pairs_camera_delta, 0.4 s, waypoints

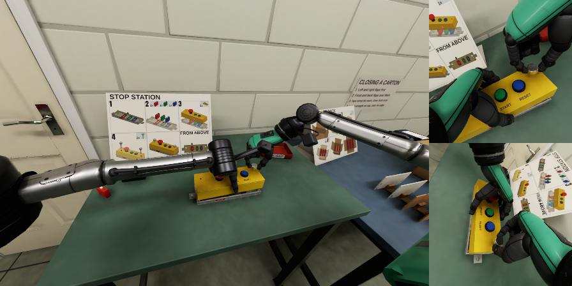R 139 78 496, -6 84 53, -98 -16 14, 7, tips 16 32 124, 16 63 126, 6 45 63, -10 43 55, -22 42 50. L 57 124 488, 25 79 56, 21 52 -83, 68, tips 16 -4 125, 21 -88 125, 4 -88 125, -13 -87 122, -28 -88 109. Base. Camera 1299, 5 -85 -53

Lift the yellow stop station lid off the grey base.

R: position x=+0 y=+0 z=+0 grip=+4 thumb thumb_x=+0 thumb_y=-3 thumb_z=+0 index index_x=+0 index_y=+3 index_z=+0 middle middle_x=+0 middle_y=+0 middle_z=+0 ring ring_x=+0 ring_y=+0 ring_z=+0 little little_x=+1 little_y=+0 little_z=+0 | L: position x=+0 y=+0 z=+0 grip=-15 thumb thumb_x=+0 thumb_y=-38 thumb_z=-6 index index_x=+0 index_y=+22 index_z=-2 middle middle_x=+0 middle_y=+8 middle_z=-1 ring ring_x=+0 ring_y=+4 ring_z=+0 little little_x=+0 little_y=+2 little_z=+0
